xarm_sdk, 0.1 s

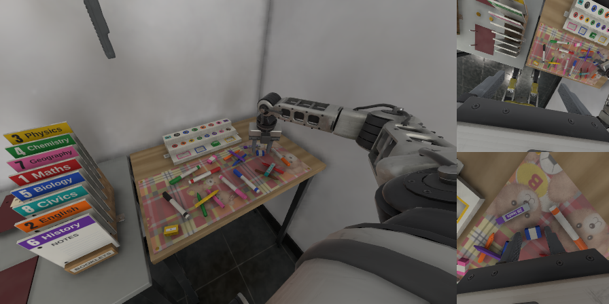R 465 -467 26, 11 -9 -99, -63 -78 0, 46. L 433 -11 420, 0 0 -100, 0 -100 0, 110. Base. Head -36 40. Camera 109 -50 460, 62 -45 -64, -58 -81 0
right.set_servo_cartesian([465.0, -466.8, 26.1, 180.0, -8.1, -38.8])
right.set_gripper_position(357)
left.set_servo_cartesian([432.7, -11.1, 419.5, -180.0, 0.0, 0.0])
left.set_gripper_position(850)
base.move(0.0, 0.0, 0.0)
head.move(-35.6, 40.0)

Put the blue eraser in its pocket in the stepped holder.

right.set_servo_cartesian([465.0, -466.8, 20.1, 180.0, -8.2, -38.8])
left.set_servo_cartesian([432.6, -11.0, 419.6, -180.0, 0.0, 0.0])
base.move(-0.2, 0.0, 0.0)
head.move(-35.6, 39.9)
